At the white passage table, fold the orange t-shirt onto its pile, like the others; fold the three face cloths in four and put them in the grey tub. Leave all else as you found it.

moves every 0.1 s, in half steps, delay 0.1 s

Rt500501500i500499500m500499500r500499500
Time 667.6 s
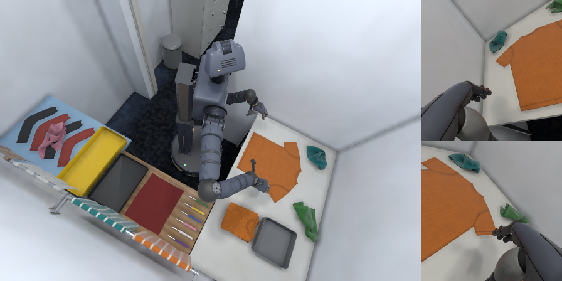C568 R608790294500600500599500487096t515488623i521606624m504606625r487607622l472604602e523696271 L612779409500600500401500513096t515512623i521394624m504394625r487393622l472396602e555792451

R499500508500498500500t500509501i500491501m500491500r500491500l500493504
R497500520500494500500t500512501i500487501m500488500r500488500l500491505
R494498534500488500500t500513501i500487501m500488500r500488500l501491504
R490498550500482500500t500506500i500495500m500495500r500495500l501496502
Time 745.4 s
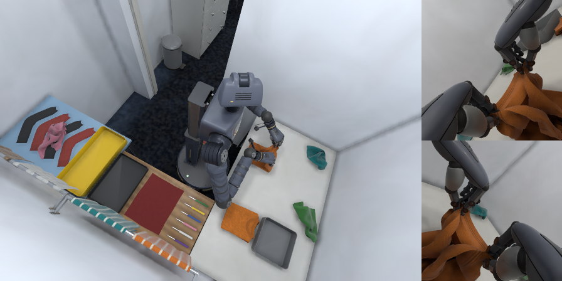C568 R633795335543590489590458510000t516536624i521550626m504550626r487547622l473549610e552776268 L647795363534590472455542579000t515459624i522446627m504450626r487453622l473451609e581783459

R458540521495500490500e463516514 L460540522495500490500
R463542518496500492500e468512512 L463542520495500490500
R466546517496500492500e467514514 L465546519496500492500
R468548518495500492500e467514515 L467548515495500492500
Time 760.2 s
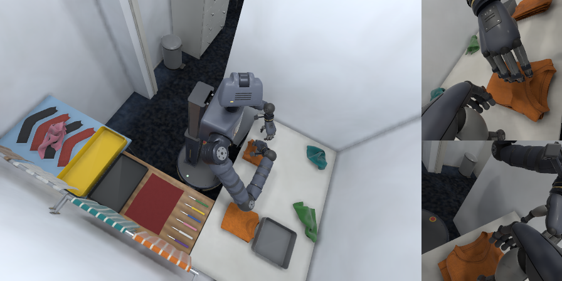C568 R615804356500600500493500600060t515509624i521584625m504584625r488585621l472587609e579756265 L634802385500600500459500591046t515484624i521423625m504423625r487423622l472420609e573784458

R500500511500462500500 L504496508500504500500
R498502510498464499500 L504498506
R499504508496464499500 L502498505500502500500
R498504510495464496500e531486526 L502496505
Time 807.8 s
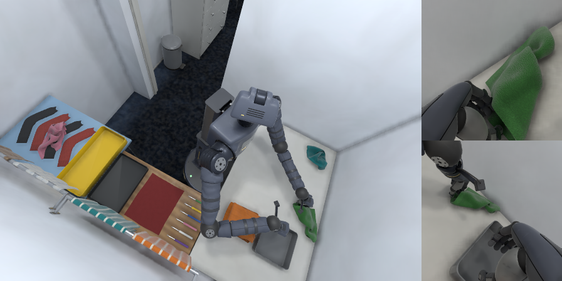C568 R634792236500600500597500475045t515517624i521577626m504577625r487578621l473580609e531752234 L698824268503600499405503530025t514476624i521435626m504437626r487435622l472432609e647774353

Lt501493500i500506500m500506500r500506500l500506500
Lt501493500i500506500m500506500r500506500l501506500
Lt501493500i500506500m500506500r500506500l501506500
Lt500492499i500506499m500506499r500506500l500506500
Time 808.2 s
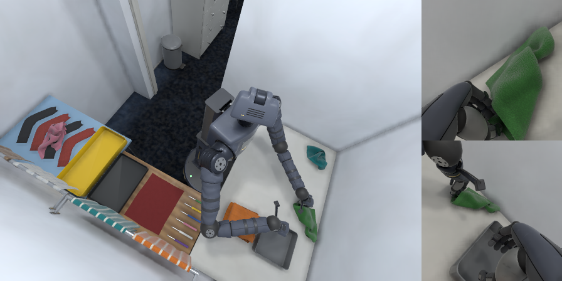C568 R634792236500600500597500475045t515517624i521577626m504577625r487578621l473580609e531752234 L698824268503600499405503530013t515471625i521442626m504444626r487443622l472440610e647774353

Lt500492499i500506499m500507499r500506500l500506500
Lt500492499i500506499m500506499r500506500l500506500
L501506503t500497499r500505500l500505500
Li500505499
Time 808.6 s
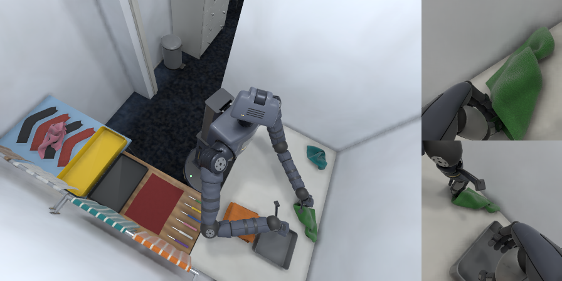C568 R634792236500600500597500475045t515517624i521577626m504577625r487578621l473580609e531752234 L698824268503600499405503530004t515468625i521448626m503450626r487450622l472448610e647774353

Lt501487497m501504498
Lt503469488i498513494m501509495
Lt506455477i497521489m502513493
Lt507451471i498524486m502515491
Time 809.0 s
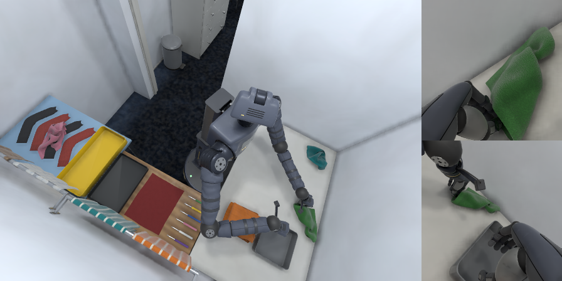C568 R634792236500600500597500475045t515517624i521577626m504577625r487578621l473580609e531752234 L698824268503600499405504530001t515466625i520449625m503451626r487453622l472451610e647774353

Li498525486
hold
hold
hold
Lm501516491
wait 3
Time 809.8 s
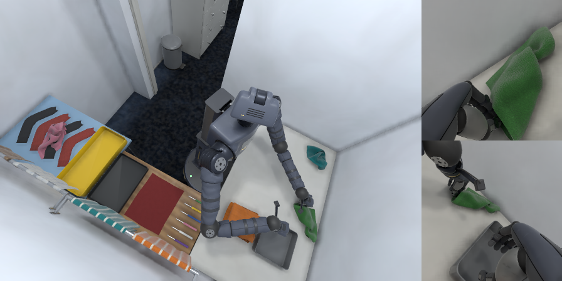C568 R634792236500600500597500475045t515517624i521577626m504577625r487578621l473580609e531752234 L698824268503600499405504530000t516464624i522449626m504451626r487453622l472451610e647774353

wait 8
L501502503
L500498504
L500492506
L499486508
L498478510
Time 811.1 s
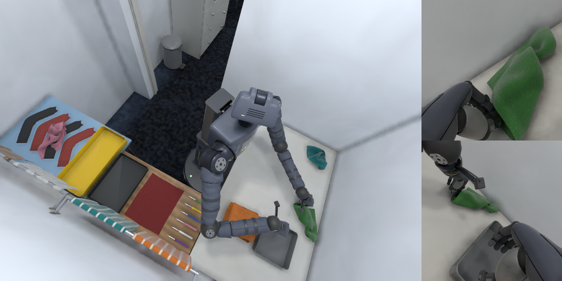C568 R634792236500600500597500475045t515517624i521577626m504577625r487578621l473580609e531752234 L698823269503600499405503530000t516464624i522448626m504451626r487453622l472451610e647774354

L498476510
L499478508
L501482509
L500486506
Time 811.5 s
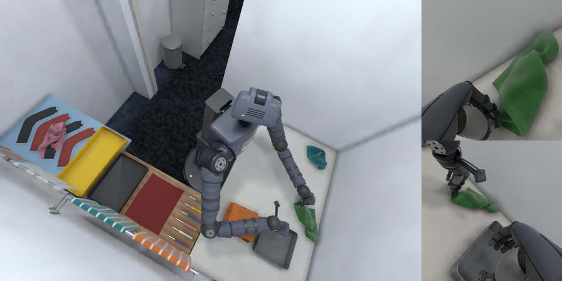C568 R634792236500600500597500475045t515517624i521577626m504577625r487578621l473580609e531752234 L698818271503600499405504530000t516464624i522448626m504451626r487453622l472451610e648775356

L499490504
hold
hold
hold
L498490506
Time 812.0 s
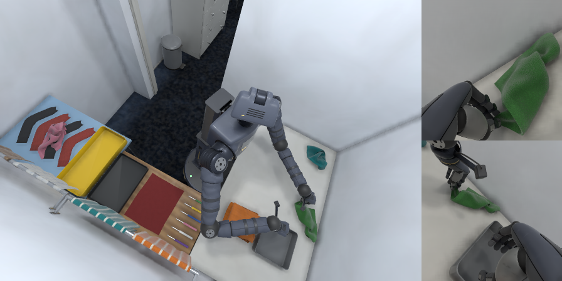C568 R634792236500600500597500475045t515517624i521577626m504577625r487578621l473580609e531752234 L698817272503600499405503530000t516464624i522448626m504451626r487453622l472451610e648775357

L496478511501502503500
L494466517501506503500
L490456522501508503500e518500526
L484446526501508503500e532492533
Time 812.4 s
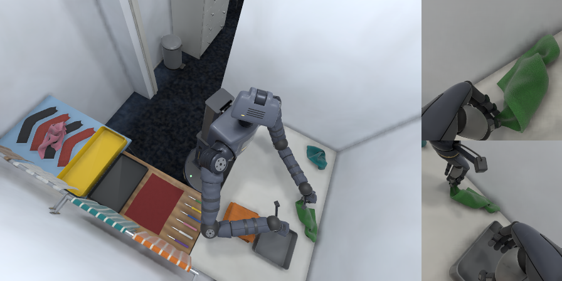C568 R634792236500600500597500475045t515517624i521577626m504577625r487578621l473580609e531752234 L697812274502600499405502532000t516464624i522448626m504451626r487453622l472451610e649775360

L480440531501508503500e534490534
L477440534501510503500e524494532
L475440533501512503500e517496530
L472442535501512503500
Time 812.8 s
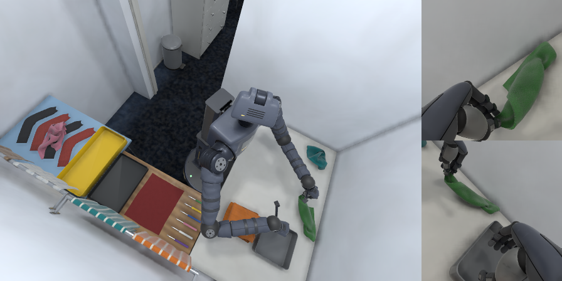C568 R634792236500600500597500475045t515517624i521577626m504577625r487578621l473580609e531752234 L692800281501600500407501538000t516464624i522448626m504451626r487453622l472451610e655774367

L470444536500514500500
L470444536500516500500
L470444536501516503500
L468446535501516503500
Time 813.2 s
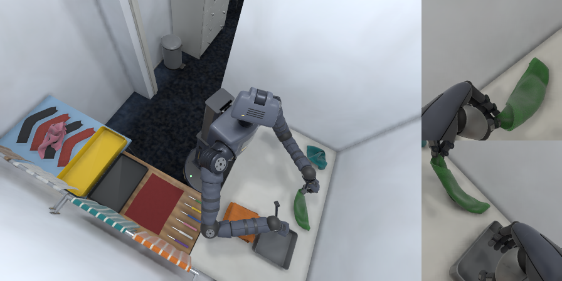C568 R634792236500600500597500475045t515517624i521577626m504577625r487578621l473580609e531752234 L686787288501600500412501548000t516464624i522448626m504451626r487453622l472451610e658774373

L466446534500516500500
L466446534500516500500
L467446532502518501500
L465444532502518501500
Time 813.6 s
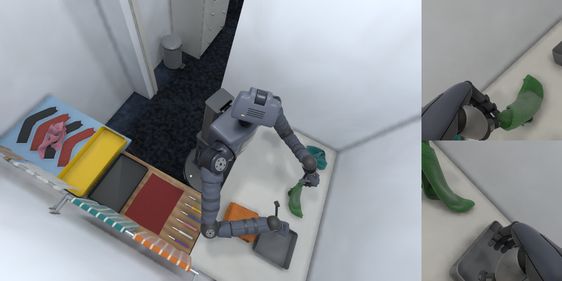C568 R634792236500600500597500475045t515517624i521577626m504577625r487578621l473580609e531752234 L678775296500600499418501558000t516463624i522448626m504451626r487453622l472451610e660773377

L466446530500516500500e520482503
L469450527500516500500e528474506
L473458522501516503500e530470507
L479468516501512503500e526474505
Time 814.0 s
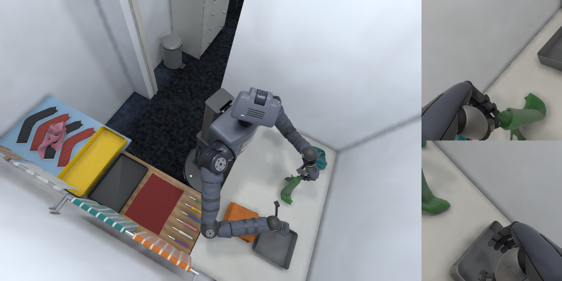C568 R634792236500600500597500475045t515517624i521577626m504577625r487578621l473580609e531752234 L671763303501600500427501568000t516463624i522448626m504451626r487453622l472451610e664769378

L483478511500508500500e519480505
L492488505500506500500
hold
hold
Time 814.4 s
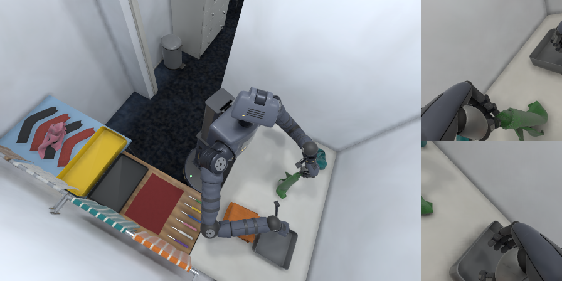C568 R634792236500600500597500475045t515517624i521577626m504577625r487578621l473580609e531752234 L667758305501600500432501573000t516463624i522448626m504451626r487453622l472451610e669764380

hold
hold
hold
hold
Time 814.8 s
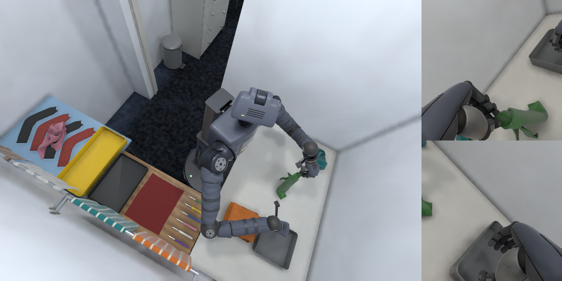C568 R634792236500600500597500475045t515517624i521577626m504577625r487578621l473580609e531752234 L667758305500600500432500573000t516463624i522448626m504451626r487453622l472451610e669764380

hold
hold
hold
hold
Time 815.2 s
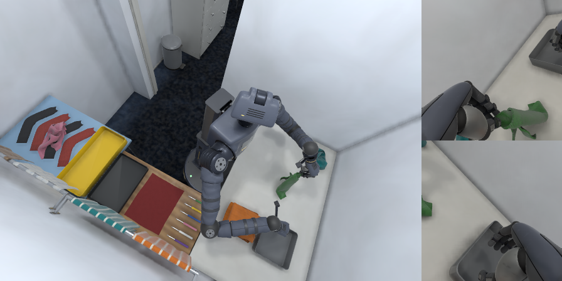C568 R634792236500600500597500475045t515517624i521577626m504577625r487578621l473580609e531752234 L667758305500600500432500573000t516463624i522448626m504451626r487453622l472451610e669764380

hold
hold
hold
hold
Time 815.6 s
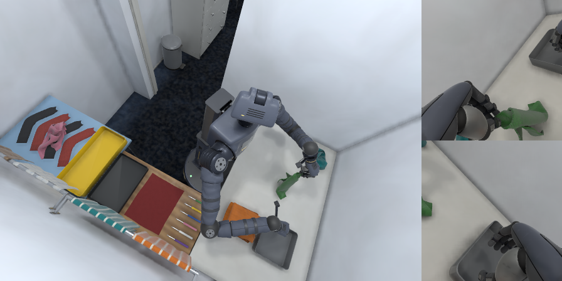C568 R634792236500600500597500475045t515517624i521577626m504577625r487578621l473580609e531752234 L667758305500600500432500573000t516463624i522448626m504451626r487453622l472451610e669764380

hold
hold
hold
hold
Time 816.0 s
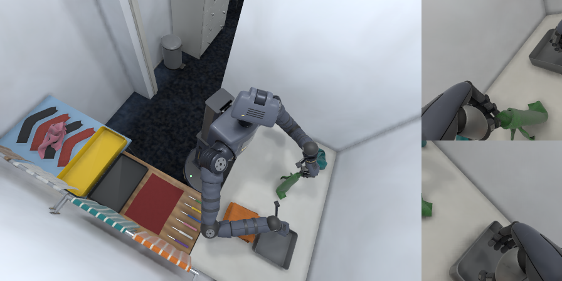C568 R634792236500600500597500475045t515517624i521577626m504577625r487578621l473580609e531752234 L667758305500600500432500573000t516463624i522448626m504451626r487453622l472451610e669764380

hold
hold
hold
hold
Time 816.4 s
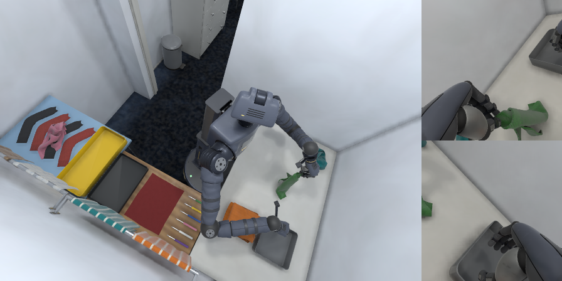C568 R634792236500600500597500475045t515517624i521577626m504577625r487578621l473580609e531752234 L667758305500600500432500573000t516463624i522448626m504451626r487453622l472451610e669764380

hold
hold
hold
hold
